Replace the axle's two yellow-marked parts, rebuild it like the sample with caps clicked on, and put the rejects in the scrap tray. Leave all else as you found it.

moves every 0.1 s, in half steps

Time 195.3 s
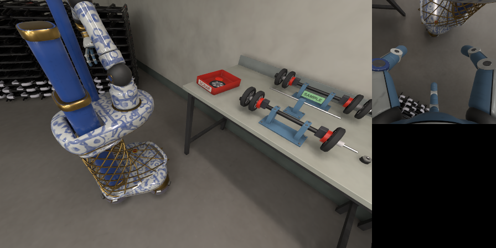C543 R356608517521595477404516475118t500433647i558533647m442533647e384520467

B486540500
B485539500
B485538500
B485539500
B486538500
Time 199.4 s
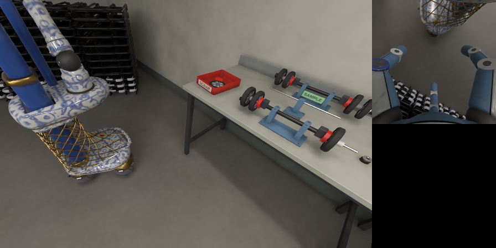C543 R273612559521595477404516475118t500433647i558533647m442533647e302523509

R502534499e500536500
R502540499e500540500
R500544500e500542500
R500550500e498544501
R500552500e498544501
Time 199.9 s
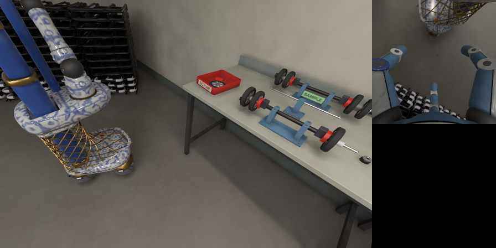C543 R273625559521595477404516475118t500433647i558533647m442533647e301534509

R500544500e500542500
R500540500e500542500
R500540500e500542500
R500540500e500542500
R500540500e500542500
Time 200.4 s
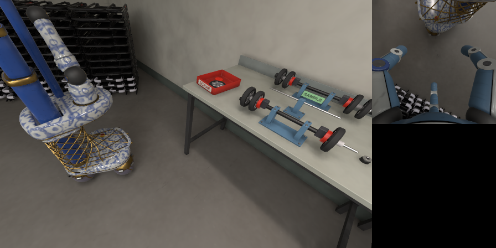C543 R273636559521595477404516475118t500433647i558533647m442533647e301545509

R500542500e500542500
R500540500e500542500
R500542500e500542500
R500540500e500540500
R502540499e500540500
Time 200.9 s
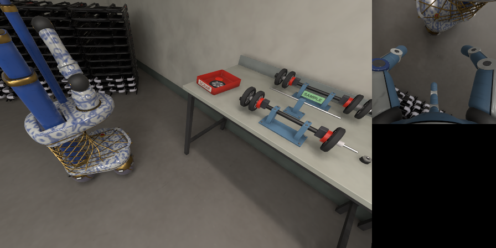C543 R273647559521595477404516475118t500433647i558533647m442533647e301557509

R502538499e502540499
R500542500e500542500
R500542500e500542500
R500540500e500542500
R500542500e500542500
